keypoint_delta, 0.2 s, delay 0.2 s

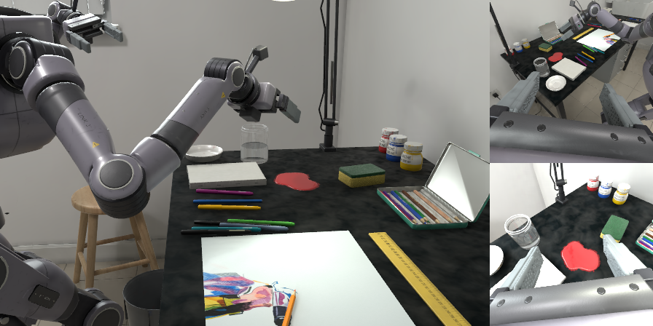R 67 234 1043, 51 52 69, 84 -11 -53, 94. L -390 96 1350, 73 33 -59, -67 23 -70, 94. Camera 1158, 0 32 95, 100 0 0

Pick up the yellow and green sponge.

R583508531533536467501534427 L500500500500500500500500500
